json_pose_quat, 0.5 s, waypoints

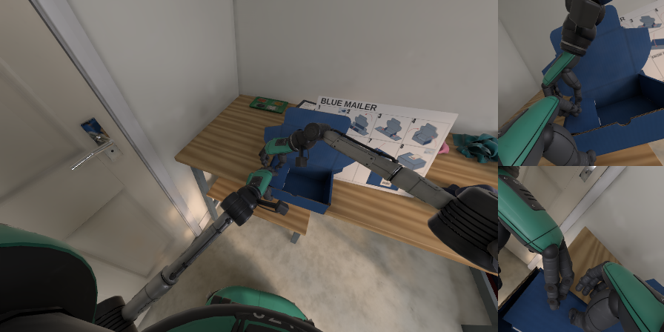R 559 31 862, 12 6 -99, 17 98 8, 30, tips 16 25 124, 21 69 125, 4 70 125, -12 71 121, -28 72 109. L 465 15 847, 37 -32 -87, -92 0 -39, 71, tips 15 -13 124, 20 -100 126, 9 -99 128, -11 -109 122, -21 -38 54. Base. Head 12 42. Camera 118 17 1330, 66 15 -74, 21 -98 -2
{"right": {"position": [0.559, 0.031, 0.862], "rotation": [0.056, 0.088, 0.994, 0.036], "gripper": 0.030, "thumb": [0.016, 0.025, 0.124], "index": [0.021, 0.069, 0.125], "middle": [0.004, 0.070, 0.125], "ring": [-0.012, 0.071, 0.121], "little": [-0.028, 0.072, 0.109]}, "left": {"position": [0.465, 0.015, 0.847], "rotation": [0.025, -0.662, 0.705, -0.252], "gripper": 0.071, "thumb": [0.015, -0.013, 0.124], "index": [0.020, -0.100, 0.126], "middle": [0.009, -0.099, 0.128], "ring": [-0.011, -0.109, 0.122], "little": [-0.021, -0.038, 0.054]}, "base": [0.000, 0.000, 0.000], "head": [0.210, 0.741]}

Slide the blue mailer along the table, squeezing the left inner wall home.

{"right": {"position": [0.562, 0.027, 0.824], "rotation": [0.055, 0.089, 0.994, 0.035], "gripper": 0.031, "thumb": [0.015, 0.023, 0.125]}, "left": {"position": [0.466, 0.015, 0.842], "rotation": [0.019, -0.663, 0.706, -0.248], "gripper": 0.075, "thumb": [0.015, -0.014, 0.124], "index": [0.019, -0.102, 0.126], "middle": [0.005, -0.106, 0.125], "ring": [-0.016, -0.109, 0.119]}}
